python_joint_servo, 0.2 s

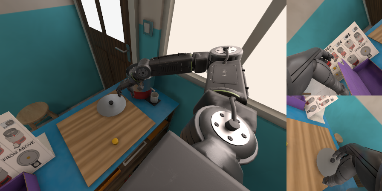R joints 95 81 -111 114 87 -38 -4, 469 -311 203, 1 0 -100, 81 59 1, 58, tips 13 4 105, 18 75 106, 3 75 106, -11 75 102, -22 73 92. L joints 135 86 -120 125 78 -72 40, 451 346 364, 0 0 -100, -100 0 0, 81, tips 13 10 103, 18 -89 104, 3 -90 105, -11 -90 102, -24 -88 86. Torso joints 816. Base. Head -47 47. Camera 107 -58 666, 46 -50 -73, -73 -68 0
right.servo_j([1.666, 1.418, -1.930, 1.994, 1.511, -0.671, -0.071])
right.gripper.move(0.058)
right.move_thumb(0.013, 0.004, 0.105)
right.move_index(0.018, 0.075, 0.106)
right.move_middle(0.003, 0.075, 0.106)
right.move_ring(-0.011, 0.075, 0.102)
right.move_little(-0.022, 0.073, 0.092)
left.servo_j([2.364, 1.505, -2.090, 2.176, 1.361, -1.262, 0.701])
left.gripper.move(0.081)
left.move_thumb(0.013, 0.010, 0.103)
left.move_index(0.018, -0.089, 0.104)
left.move_middle(0.003, -0.090, 0.105)
left.move_ring(-0.011, -0.090, 0.102)
left.move_little(-0.024, -0.088, 0.086)
torso.move(0.816)
base.move(0.000, 0.000, 0.000)
head.move(-0.821, 0.820)

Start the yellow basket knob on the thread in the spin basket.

right.servo_j([1.611, 1.325, -2.043, 2.100, 1.242, -0.547, 0.170])
right.move_thumb(0.013, 0.004, 0.104)
right.move_little(-0.023, 0.076, 0.091)
left.servo_j([2.375, 1.503, -2.098, 2.174, 1.365, -1.263, 0.700])
torso.move(0.815)
